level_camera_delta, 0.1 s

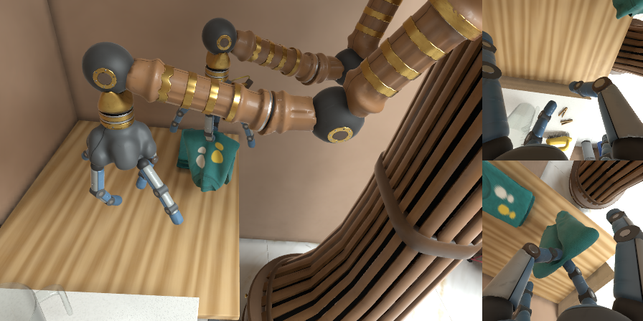R -22 526 744, 0 100 0, -16 0 -99, 4, tips 0 -13 174, 115 0 177, 0 10 172, -116 0 177. L -189 514 489, 0 100 0, 58 0 82, 43, tips 0 31 179, 146 0 157, 0 -31 178, -146 0 157. Camera 827, 7 63 77, 99 -12 0

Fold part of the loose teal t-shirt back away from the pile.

R499500504500514500496t500504497i501500500m500494496r500500500 L500500500500500500501t500500500i499500501m500501500r500500500
